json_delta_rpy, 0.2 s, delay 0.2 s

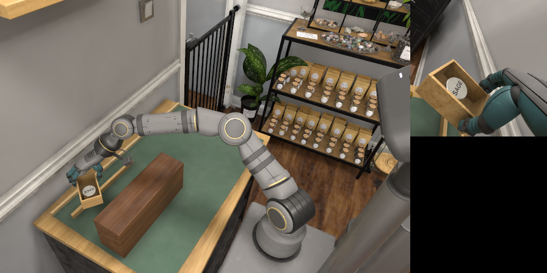R 638 156 200, 14 11 -98, 57 80 17, 53, tips 12 7 105, 17 73 105, 3 73 105. Base. Camera 101 537 939, 29 -68 -68, -89 -44 7

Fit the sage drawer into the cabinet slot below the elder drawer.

{"arm": {"position": {"x": 5.9, "y": 3.5, "z": -40.8}, "rotation": {"roll": -0.3, "pitch": 0.1, "yaw": 4.8}, "grip": 0.48}}
